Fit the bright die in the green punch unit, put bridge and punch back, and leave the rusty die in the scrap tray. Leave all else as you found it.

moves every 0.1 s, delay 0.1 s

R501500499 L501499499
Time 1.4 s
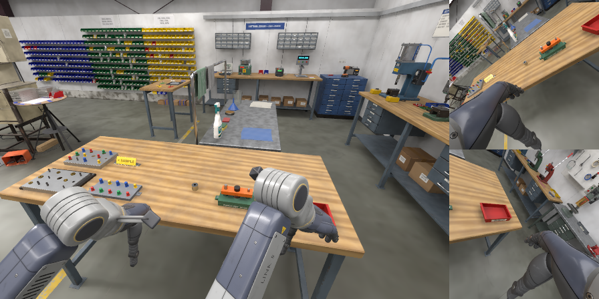C528 R546604334500600501589500545096t515488623i521606624m504606625r487607622l472604602e484600273 L448609338502600501496501400096t515512623i521394624m504394625r487393622l472396602e396604273

R501499499
R501498501501499501500
R501496505503498501500e503502505
R500493508505497501500e505505508
R500490511506496501500e506505511
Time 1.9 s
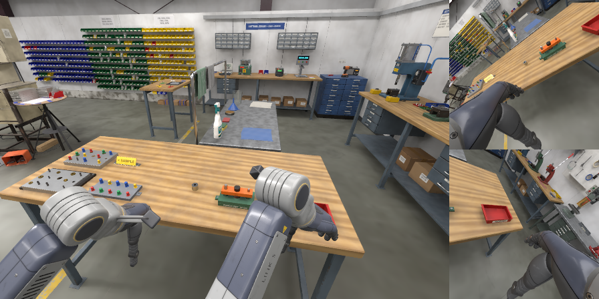C528 R546603335499600503588500547096t515488623i521606624m504606625r487607622l472604602e485600274 L448609338502600501496501400096t515512623i521394624m504394625r487393622l472396602e396604273

R500487514508494502500e507505513
R499484517510492502500e510506515
R498480519511491501500e512508517
R497476520512489500500e514509520
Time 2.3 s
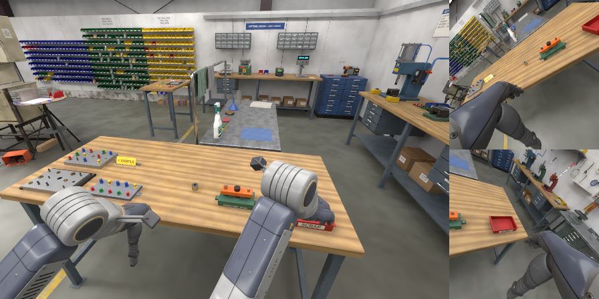C528 R545597342496599514584496554096t515488623i521606624m504606625r487607622l472604602e488602280 L448609338502600501496501400096t515512623i521394624m504394625r487393622l472396602e396604273

R495474521513487498500e517510520
R493471520514485497500e520512521
R490469519515483495500e522511521
R487468517514481493500e525511522
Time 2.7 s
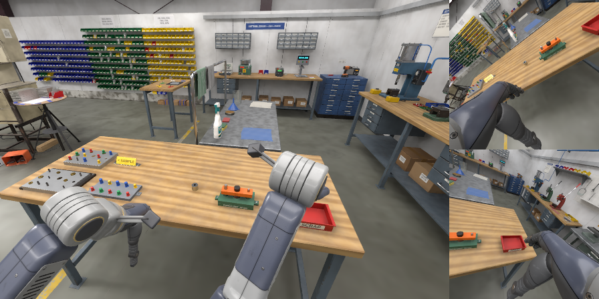C528 R542586352494595532572482567096t515488623i521606624m504606625r487607622l472604602e496606289 L448609338502600501496501400096t515512623i521394624m504394625r487393622l472396602e396604273

R483469514513479490500e528511521
R480472511513477487500e531512519
R475477507511475485500e533513518
R471483504509474483500e536512516
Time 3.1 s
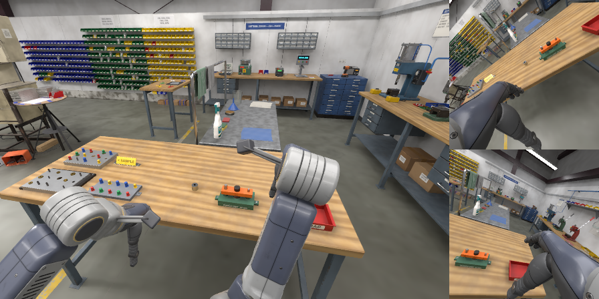C528 R534572360496587549543457580096t515488623i521606624m504606625r487607622l472604602e507611298 L448609338502600501496501400096t515512623i521394624m504394625r487393622l472396602e395604273

R468489502508474482500e537511514
R466495503506474483500e538509513
R465501507503474484500e539505514
R466508512501475487500e541503512
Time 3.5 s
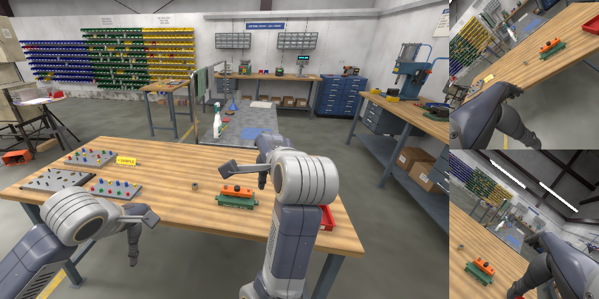C528 R520566362498582557496443582096t515488623i521606624m504606625r487607622l472604602e523615305 L448609338502600501496501400096t515512623i521394624m504394625r487393622l472396602e395604273

R468514515498477490500e540501511
R472521515494479493500e540499509
R477527514491481496500e542498507
R484531513489484499500e542497504
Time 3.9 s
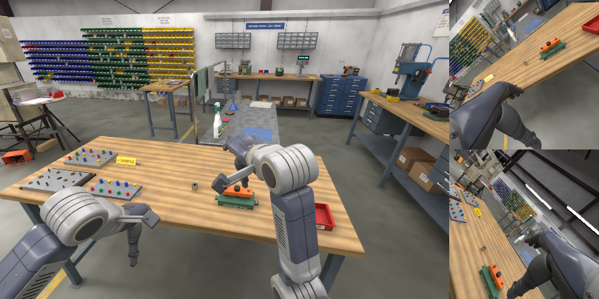C528 R505573368493585553458450575096t515488623i521606624m504606625r487607622l472604602e541615310 L448609338502600501496501400096t515512623i521394624m504394625r487393622l472396602e395604273

R491535511486487502500e541497501
R497537508484489505500e541497498
R503538506482491506500e540497496
R509537504481494508500e537496494
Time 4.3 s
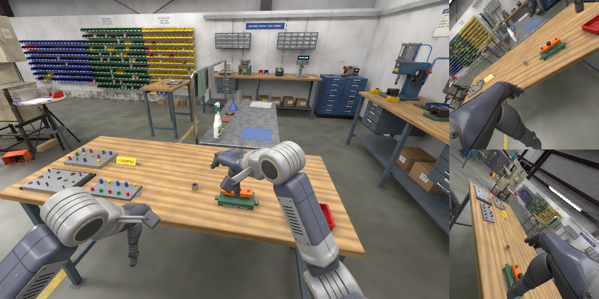C528 R500589372484593532442465573096t515488623i521606624m504606625r487607622l472604602e559614311 L448609338502600501496501400096t515512623i521394624m504394625r487393622l472396602e395604272

R513534503481497509500e535496491
R516531501482500510500e532495490
R518528500482502510500e530496489
R520525499483503511500e526496488
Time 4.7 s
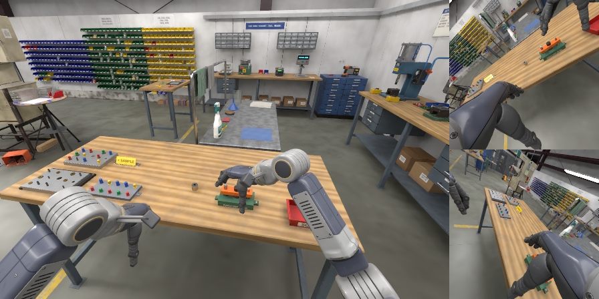C528 R504605372471596503441479578096t515488623i521606624m504606625r487607622l472604602e575612307 L448609338502600501496501400096t515512623i521394624m504394625r487393622l472396602e395604272

R520521500484504511500e524496488
R520518500486505510500e521496489
R519515500487506509500e518497489
R517512500489506508500e514497490
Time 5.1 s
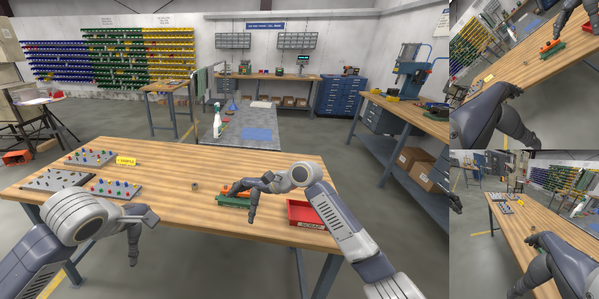C528 R512615372455588482448491585096t515488623i521606624m504606625r487607622l472604602e586611301 L448609338502600501496501400096t515512623i521394624m504394625r487393622l472396602e395604273

R515510500491505507500e512497492
R513508500493505506500e510498493
R510505500495504504500e507498495
R506503499497502502500e504498498
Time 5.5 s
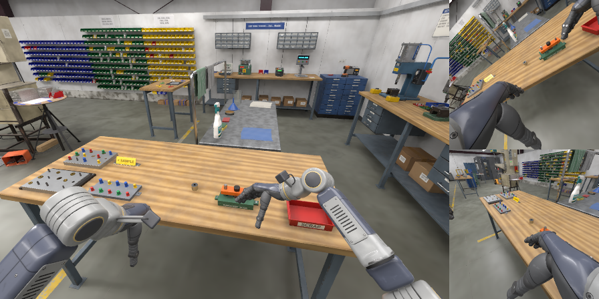C528 R519620372444579474456498590096t515488623i521606624m504606625r487607622l472604602e591610297 L448609338502600501496501400096t515512623i521394624m504394625r487393622l472396602e395604273

R503501499499501501500
hold
R500499499500500500500
hold
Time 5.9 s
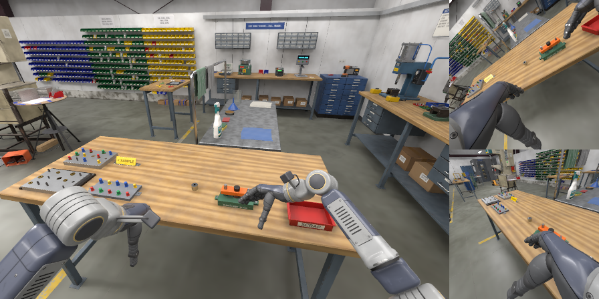C528 R521620372442577473458500591096t515488623i521606624m504606625r487607622l472604602e593610296 L448609338502600501496501400096t515512623i521394624m504394625r487393622l472396602e395604273

hold
hold
hold
R499499498
hold
R500499498
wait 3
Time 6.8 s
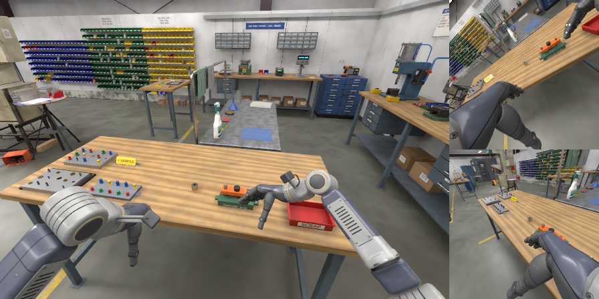C528 R521620372442577473458500591096t515488623i521606624m504606625r487607622l472604602e593610296 L448609338502600501496501400096t515512623i521394624m504394625r487393622l472396602e395604273

B503501497
B510503491
B519506484
B528508478
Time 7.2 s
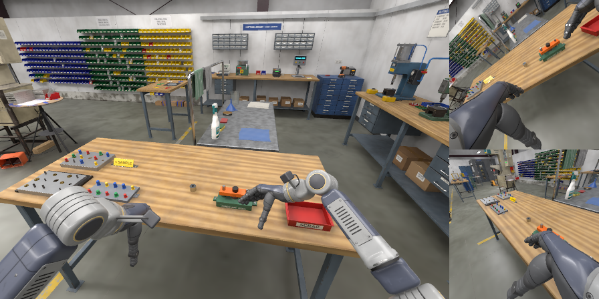C528 R520620373442577474458500591096t515488623i521606624m504606625r487607622l472604602e592610297 L447609339501600502496502400096t515512623i521394624m504394625r487393622l472396602e395604272

B535510472
R498500501 B541512466
B546513462
B550514459
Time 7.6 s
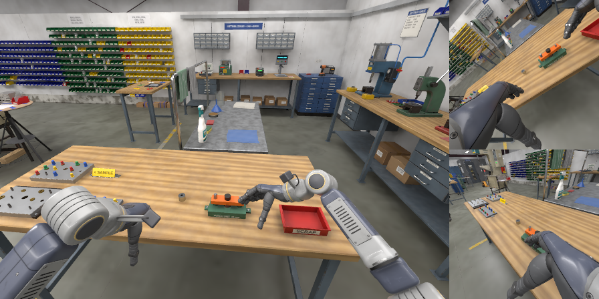C528 R520620373442577473458500591096t515488623i521606624m504606625r487607622l472604602e593609296 L448609339502600501496501400096t515512623i521394624m504394625r487393622l472396602e396604269

B552514457
B553514456
B553514456
B551514458
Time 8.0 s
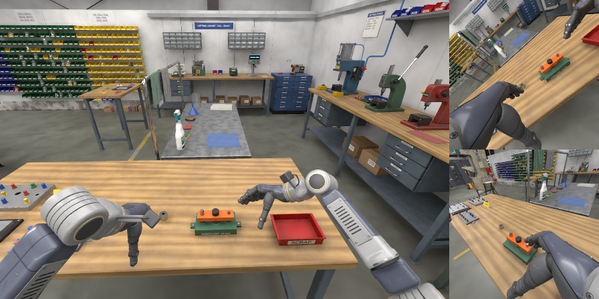C528 R521620372442577473458500591096t515488623i521606624m504606625r487607622l472604602e593609295 L448609338502600501496501400096t515512623i521394624m504394625r487393622l472396602e396604268

B547513461
B542512465
B537511469
B530509475
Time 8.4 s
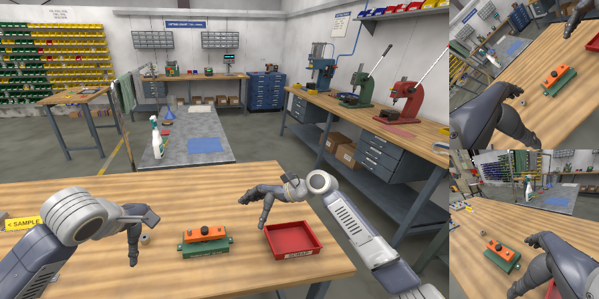C528 R521620372442577473458500591096t515488623i521606624m504606625r487607622l472604602e593610294 L448609338502600501496501400096t515512623i521394624m504394625r487393622l472396602e396604269

B522506482
B513504489
B505502495
hold
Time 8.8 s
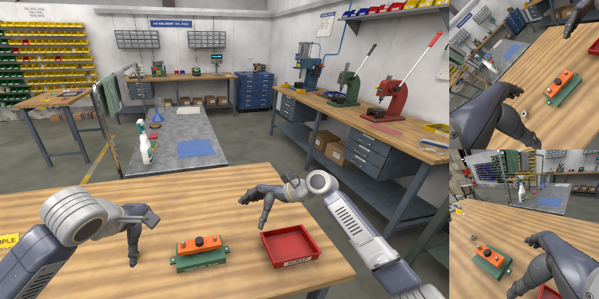C528 R521620371442577473458500591096t515488623i521606624m504606625r487607622l472604602e593610294 L448609337502600501496501400096t515512623i521394624m504394625r487393622l472396602e396604271

hold
hold
hold
hold
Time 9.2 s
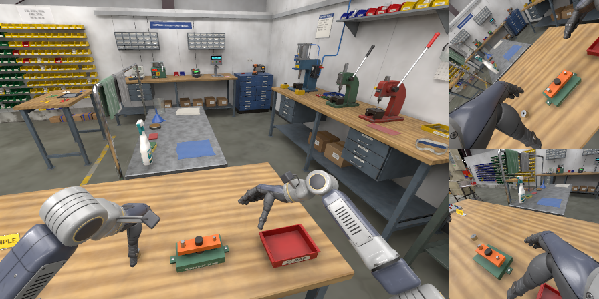C528 R520620372442577473458500591096t515488623i521606624m504606625r487607622l472604602e593610297 L448609338502600501496501400096t515512623i521394624m504394625r487393622l472396602e395604273

hold
hold
hold
Rm500499500
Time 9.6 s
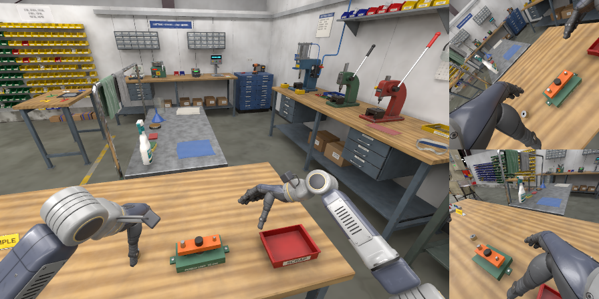C528 R520620372442577473458500591096t515488623i521606624m504606625r487607622l472604602e593610296 L448609338502600501496501400096t515512623i521394624m504394625r487393622l472396602e395604273

Ri498500500m500485500r500492501l500499501
Ri496500500m500453485r500462496l502480507
Ri495500500m501446465r502438471l505448498
Rm502461454r502449450l507439471
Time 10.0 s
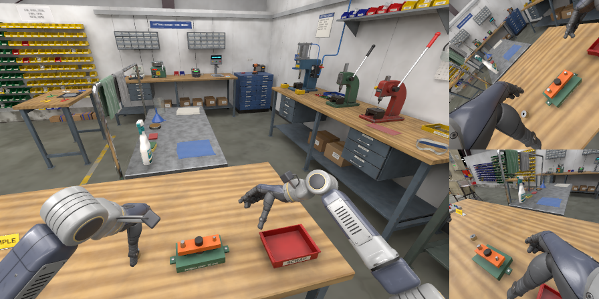C528 R520620372442577473458500591085t515488623i518605624m504570617r487578621l473590608e593610296 L448609338502600501496501400096t515512623i521394624m504394625r487393622l472396602e395604273

Ri498500500m502484466r503476452l505461452
Rl502488465
Rl500501484
Rr500500498
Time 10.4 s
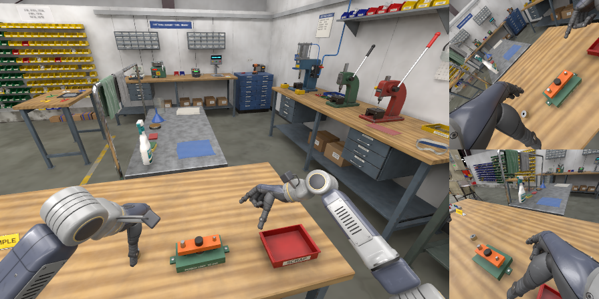C528 R520620372442577473458500591072t515488623i515605624m506544575r490540567l479538564e593610296 L448609338502600501496501400096t515512623i521394624m504394625r487393622l472396602e395604273

R499503499t500508501i500492501m500500499l500501497 L503502502501499498500t500492501i500508501m500508500r500509500l500506503
R499510499t500512502i500489502 L508505507502498496500t500489501i500512501m500512500r500512500l500509505
R499515499t500514501i500487501 L514509512503497492500t500488501i500513500m500512500r500512500
R500516499t500512500i500487500 L520512517504495489500t500488500i500511500m500512500r500512500l501506503
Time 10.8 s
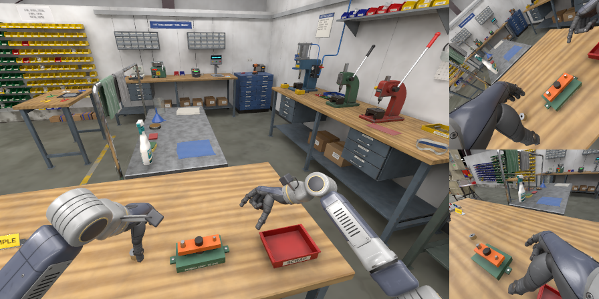C528 R520623372442577473458500591058t515497625i515596625m506544574r490540566l478539560e592611296 L450611341506600503498503400083t515503624i521405625m504403625r488403622l472403606e396605273

R500512499t500510500i500489500 L524514520504493487500t500488500i500511500m500512500r500512500l501509503
R500505499t500511500i500489500 L525515521505493487500t500495500i500506500m500505500r500505500l500510502
Rt500504500i500496500 L524516521506494487500t500495500i500504500m500505500r500504500l500506501
Rt501515498i501485498m500500498r500501498l501500498 L524516521506494486500t500496500m500501500l499501499e516516496
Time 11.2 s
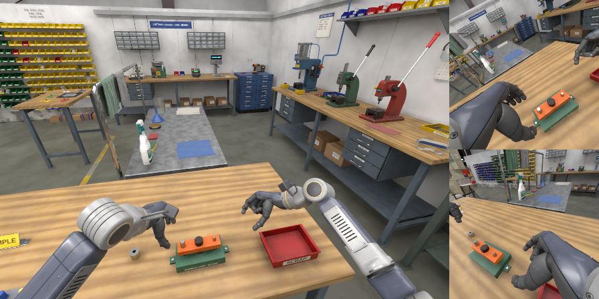C528 R520627372442577473458500591036t515511625i515581626m506544574r490540566l478539560e591613294 L461617351524596511509509401061t515492624i521416625m504415625r488415622l473416611e403613273

R499499499t500502500i500497500m499500500r500501500l501500500 L524518520505494487500t500488500i500506500m500503500l499498498
Rt499502500m500500501 L523523518504494489500t500498500i500502500m500501500
Rm500500501r500500501 L520527514504496492500t500502500i500499500m500501500
L515527509503497495500
